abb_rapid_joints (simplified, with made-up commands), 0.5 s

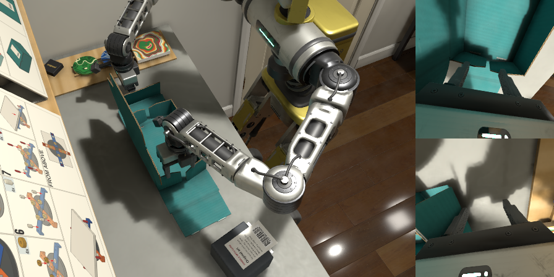R joints 74 51 -88 96 79 -82 44, 456 -252 33, 0 -1 -100, 4 -100 1, 78. L joints 81 37 -89 105 81 -87 -20, 428 127 87, 3 0 -100, -100 -4 -3, 66. Torso joints 390. Base. Camera 604 644 1037, -25 -50 -83, -90 43 2
T_ROB_R: MoveAbsJ [74.1,50.8,-87.6,96.2,78.5,-81.7,43.7], v10, fine, tool0;
T_ROB_R: g_MoveTo 77.8;
T_ROB_L: MoveAbsJ [81.3,37.4,-88.5,105.0,80.9,-87.1,-19.9], v10, fine, tool0;
T_ROB_L: g_MoveTo 65.8;
Set_torso [390.0];
Set_base [0.0,0.0,0.0];

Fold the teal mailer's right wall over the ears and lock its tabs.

T_ROB_R: MoveAbsJ [79.8,46.5,-86.7,98.8,82.6,-87.2,49.7], v150, fine, tool0;
T_ROB_R: g_MoveTo 79.9;
T_ROB_L: MoveAbsJ [79.9,36.9,-89.5,103.5,80.8,-86.3,-20.8], v20, fine, tool0;
T_ROB_L: g_MoveTo 68.3;
Set_torso [388.3];
Set_base [-0.1,0.1,0.0];
